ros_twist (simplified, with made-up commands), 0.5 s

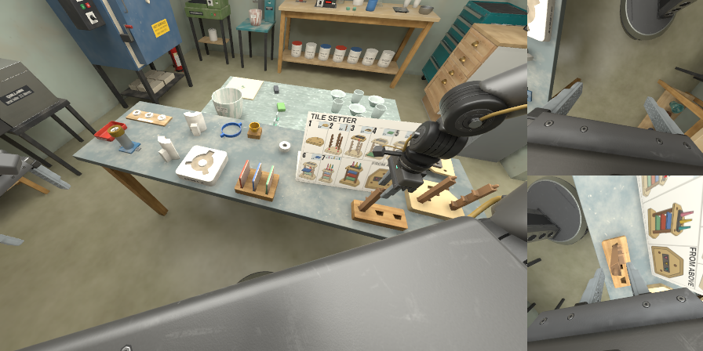R 306 -469 188, 0 0 -100, 87 -48 0, 40. L 379 381 344, 0 0 -100, -94 35 0, 110. Base. Camera 120 -18 671, 56 -15 -81, -25 -97 0

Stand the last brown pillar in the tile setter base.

right_twist: {linear: {x: -0.001, y: -0.001, z: -0.056}, angular: {x: -0.01, y: 0.01, z: 0.00}}
right_gripper: {position: 0.009}
left_twist: {linear: {x: 0.000, y: 0.000, z: 0.000}, angular: {x: 0.00, y: 0.00, z: 0.00}}
left_gripper: {position: 0.110}
cmd_vel: {linear: {x: 0.000, y: 0.000}, angular: {z: 0.000}}
